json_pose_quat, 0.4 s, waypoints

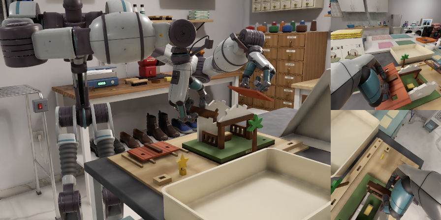R 610 354 143, -22 59 -77, 29 -72 -63, 10, tips 24 36 133, 26 77 135, 9 56 79. L 509 591 168, 18 -47 -86, -93 -37 0, 1, tips 24 -41 134, 27 -71 136, 9 -55 81. Camera 1518 12 396, -94 24 -24, 26 97 -3
{"right": {"position": [0.610, 0.354, 0.143], "rotation": [0.332, -0.925, -0.177, 0.054], "gripper": 0.010, "thumb": [0.024, 0.036, 0.133], "index": [0.026, 0.077, 0.135], "middle": [0.009, 0.056, 0.079]}, "left": {"position": [0.509, 0.591, 0.168], "rotation": [0.148, 0.798, -0.543, 0.214], "gripper": 0.001, "thumb": [0.024, -0.041, 0.134], "index": [0.027, -0.071, 0.136], "middle": [0.009, -0.055, 0.081]}}

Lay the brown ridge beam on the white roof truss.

{"right": {"position": [0.576, 0.443, 0.172], "rotation": [0.467, -0.865, -0.164, 0.079], "gripper": 0.000, "thumb": [0.025, 0.042, 0.131], "index": [0.027, 0.070, 0.133]}, "left": {"position": [0.509, 0.591, 0.169], "rotation": [0.147, 0.798, -0.544, 0.212], "gripper": 0.000, "thumb": [0.025, -0.045, 0.132], "index": [0.028, -0.067, 0.133]}}
